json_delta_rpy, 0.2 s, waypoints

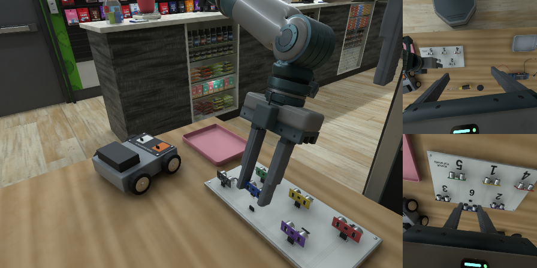R 696 -115 62, 34 -4 -94, 10 99 0, 44. L 688 102 303, 0 0 -100, 0 100 0, 128. Camera 988 113 378, -54 -69 -47, -77 64 -5

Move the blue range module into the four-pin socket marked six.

{"right": {"position": {"x": 1.3, "y": -1.1, "z": -14.9}, "grip": 0.26}, "left": {"position": {"x": 0.1, "y": 0.0, "z": -0.1}, "rotation": {"roll": 0.0, "pitch": -0.1, "yaw": 0.0}}}
